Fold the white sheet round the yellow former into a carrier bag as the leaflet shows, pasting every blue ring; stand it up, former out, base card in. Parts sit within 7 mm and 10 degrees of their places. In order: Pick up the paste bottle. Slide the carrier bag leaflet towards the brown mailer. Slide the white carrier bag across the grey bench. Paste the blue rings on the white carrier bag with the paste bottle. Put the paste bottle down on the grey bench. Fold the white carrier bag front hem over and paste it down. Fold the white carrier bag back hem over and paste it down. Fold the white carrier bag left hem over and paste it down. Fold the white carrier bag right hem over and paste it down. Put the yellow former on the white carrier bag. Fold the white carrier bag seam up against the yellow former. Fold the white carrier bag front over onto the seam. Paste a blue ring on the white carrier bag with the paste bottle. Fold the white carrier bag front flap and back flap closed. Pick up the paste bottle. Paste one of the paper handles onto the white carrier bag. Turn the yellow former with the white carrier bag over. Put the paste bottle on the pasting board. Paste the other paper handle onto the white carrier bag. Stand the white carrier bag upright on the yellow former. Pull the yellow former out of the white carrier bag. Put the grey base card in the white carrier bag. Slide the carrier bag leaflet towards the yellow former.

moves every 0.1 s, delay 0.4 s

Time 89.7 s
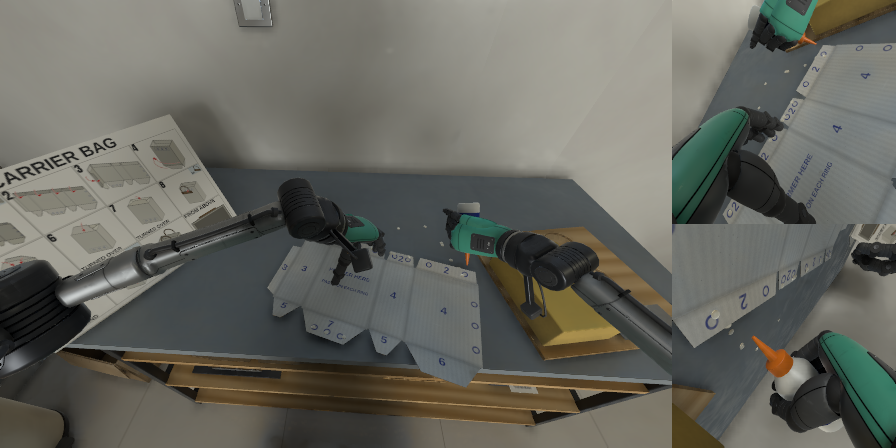C544 R574605356532537587406524524000t515535622i520550623m504548622r488552620l472588610e613580232 L512605330501600500421501438096t515512623i521394624m504394626r487393621l472396602e413568285 E500534

hold
L500513499
L500526498501499501500
L500533497
L500530497
Rt500511497 L500522498
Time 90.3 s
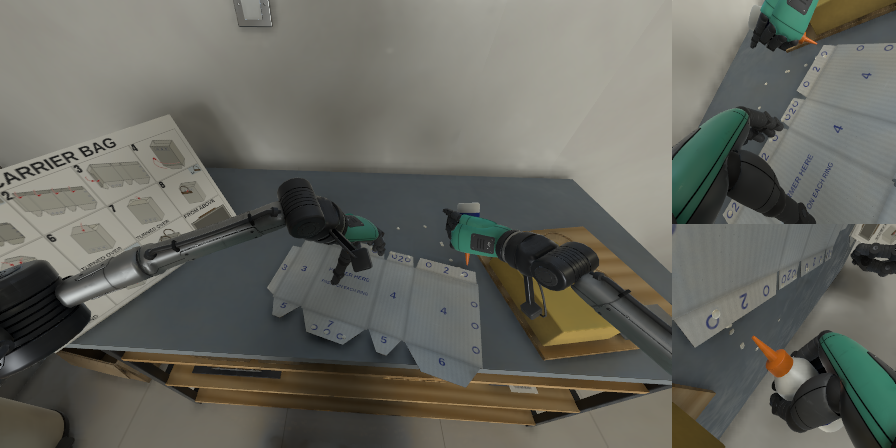C544 R574605356532537587406524524000t515535622i520550623m504548622r488552620l472588610e613580232 L512605330501600500421501438096t515512623i521394624m504394626r487393621l472396602e413568284 E500534

L500513499
L500508500
L499506500
L499504499
hold
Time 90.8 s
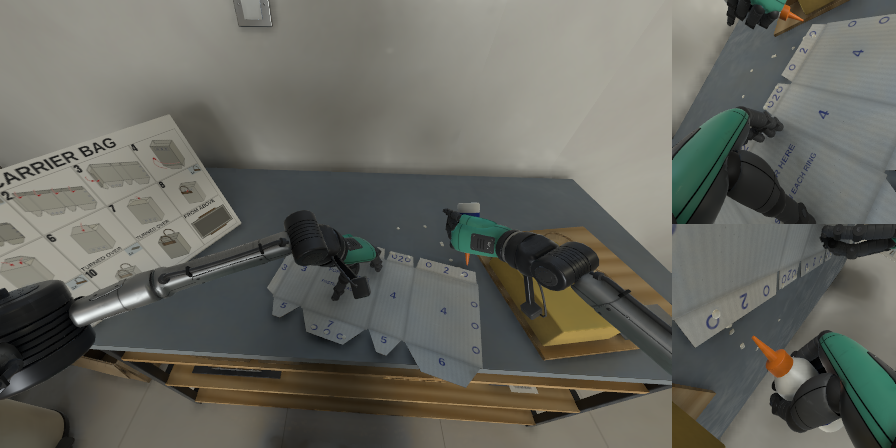C544 R574605356532537587406524524000t515535622i520550623m504548622r488552620l472588610e613580232 L512620329501600501422501437096t515512623i521394624m504394626r487393621l472396602e413574281 E500534

hold
hold
hold
L497503500m499501500
Ri500495498 L486502504499498501500
